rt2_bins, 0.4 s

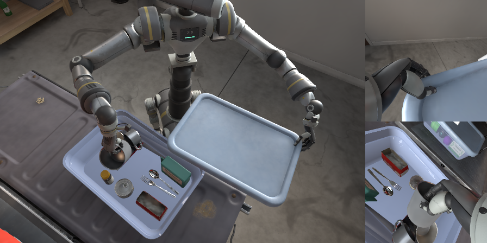R 515 -397 235, -23 35 -91, 70 -59 -40, 0, tips 14 36 103, 17 46 104, 5 42 103, -9 36 47, -18 35 42. L 663 433 151, 26 -73 -63, -70 -59 40, 24, tips 16 -19 105, 19 -58 106, 3 -54 107, -10 -47 102, -22 -46 91. Camera 980 -289 1132, -50 17 -85, 25 97 5

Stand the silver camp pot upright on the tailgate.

0 123 123 137 123 117 136 255 128 128 128 128 128 128 128 128 128 128 128 128 128 128 128 128 128 128 128 128 128 228 128 128 128 128 128 128 128 128 128 128 128 128 128 128 128
